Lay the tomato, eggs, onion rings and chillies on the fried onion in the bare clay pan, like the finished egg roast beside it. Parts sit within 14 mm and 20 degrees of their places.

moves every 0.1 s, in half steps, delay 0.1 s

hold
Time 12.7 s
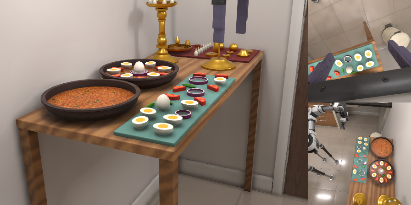C520 R540539443500600500444500417110e615511402

Re494514500
Re484532502
Re477550502
hold
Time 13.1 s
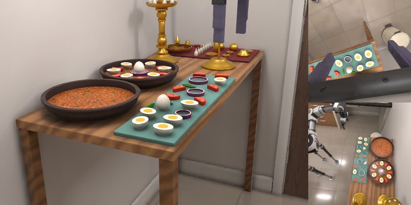C520 R540539443500600500444500417110e613515402

Re494518500
hold
hold
hold
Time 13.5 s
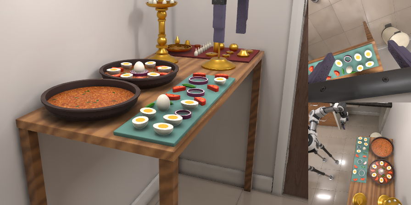C520 R540539443500600500444500417110e611520402

hold
R500500500
B501503500
B503508500
B504514500
B506520500
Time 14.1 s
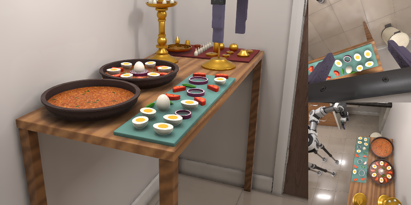C520 R539539443500600500444500417110e610520402

B508525500
B509530500
B510533500
B512537500
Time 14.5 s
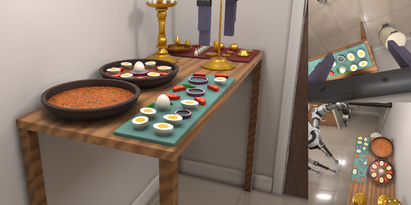C520 R529539435500600500444500417110e598520392

B513539500
B513541500
B513542500
B513542500
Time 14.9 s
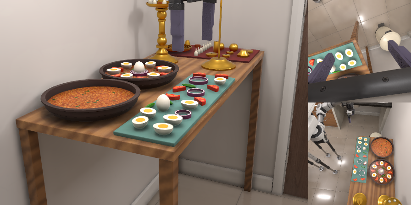C520 R517539425500600500444500417110e588520384

B513542500
B512540500
B512538500
B511534500
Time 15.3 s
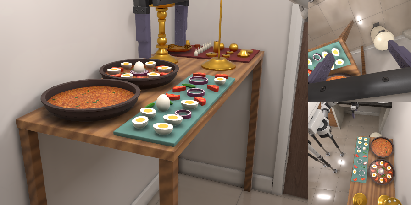C520 R503539413500600500444500417110e573520372

B510531500
B508526500
B506522500
B505516500
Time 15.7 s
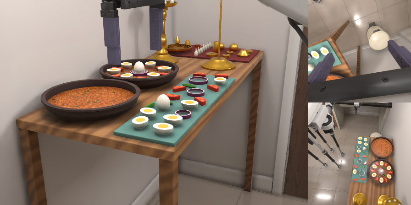C520 R492539404500600500444500417110e562520363

B503511500
hold
hold
hold
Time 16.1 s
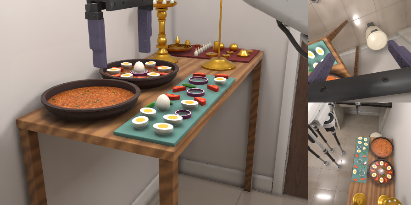C520 R488539400500600500444500417110e558520359

hold
hold
hold
hold
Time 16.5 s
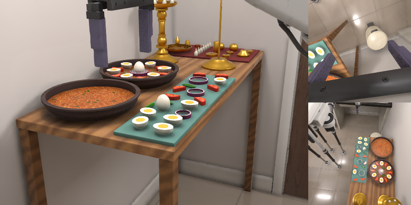C520 R488539400500600500444500417110e559520359

R503504516500516500460e504488499
R506510536500530500460e503470501
R511514555500536500460e506458500
R515518571500536500500e499450504
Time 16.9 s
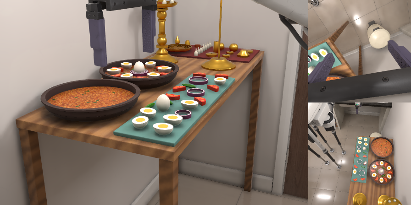C520 R489540404500600500435500424110e559517359

R517520590500536500460e491426512
R520526599500536500460e479442514
R522526603500536500460e457472517
R520528605502536499465e443496518
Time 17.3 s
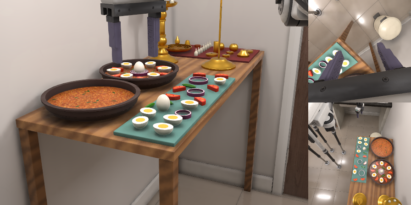C520 R492545422500600499417500444066e557504361

R520528605502536499500e430506525
R522528603500536500500e423504534
R522528603501536502500e421502541
R520526605501536502500e417502546
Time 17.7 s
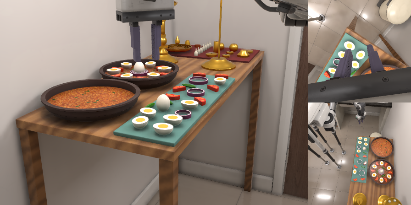C520 R497551444500600500405500468031e542504367

R520526605502536499500e413500559
R522528605502536499500
R522528603500536500500
R522528603500536500500
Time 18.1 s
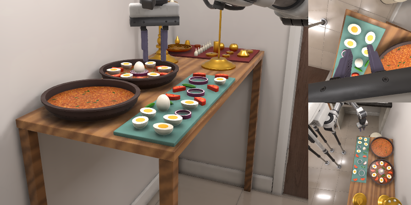C520 R502557466500600500400500494031e523504379

R522528605502536499500e422506591
R522528605502536499500e430504595
R522530603500536500500e434508602
R522532603500536500500e441514604
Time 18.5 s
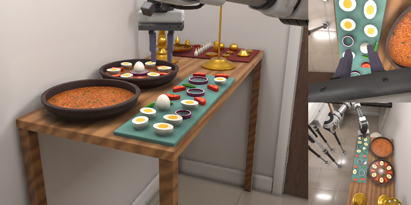C520 R506563489500600500402500521031e506505399

R522532603502536499500e450522605
R521532601503536501500e458540608
R521534601501536502500e465538612
R521536601500536500500e475526609
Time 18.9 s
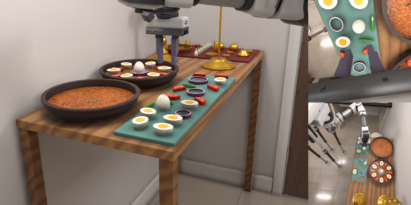C520 R511570511500600500412500547031e494510422

R523538600502536499500e485522607
R521538596502536499500e492524605
R518534587501536502500e498518590
R516530575501536502500e503518580
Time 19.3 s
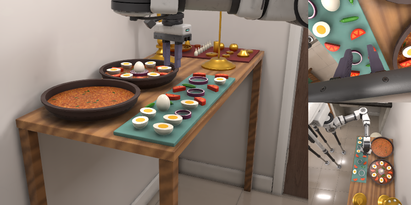C520 R515578532500600500428501569031e490516446

R512522557502536499500e505516556
R507516538502532499500
R502510518500520500500
R501498508
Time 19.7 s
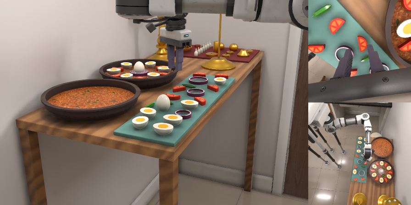C520 R518584545500600500448500585031e491519459

hold
hold
R503520501
R508540504
